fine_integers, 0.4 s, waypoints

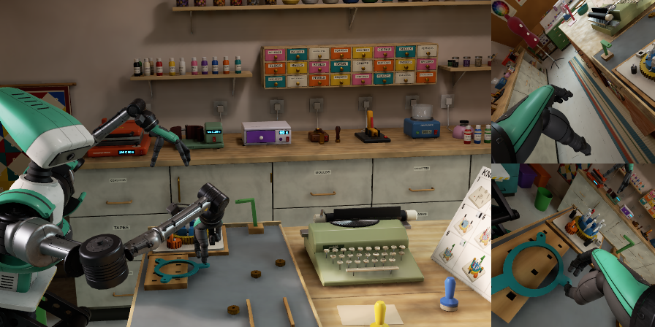R 523 -91 58, 0 0 -100, -16 99 0, 24, tips 16 30 123, 23 69 125, 6 68 125, -10 40 65, -21 39 59. L 418 431 200, 0 -1 -100, -100 0 0, 96, tips 15 12 123, 21 -106 124, 4 -106 125, -13 -107 122, -28 -104 102. Base. Camera 527 -1713 701, 7 97 -23, 100 -8 -2
52280,-9127,5816,-2534,31285,48,2404,1563,2956,12331,2350,6894,12484,586,6826,12462,-997,4015,6506,-2111,3918,5885,41807,43080,20019,22164,-22155,86,9600,1511,1199,12309,2107,-10568,12423,399,-10622,12529,-1252,-10687,12155,-2813,-10440,10220,0,0,0

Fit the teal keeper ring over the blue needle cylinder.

52301,-9213,3718,-2518,31288,39,3409,1451,2228,12447,2326,7159,12580,586,7174,12560,-1000,4015,6588,-2142,3920,5968,41808,43072,20021,22162,-22157,85,9600,1511,1199,12309,2107,-10568,12423,399,-10622,12529,-1252,-10687,12155,-2814,-10441,10220,2,8,1
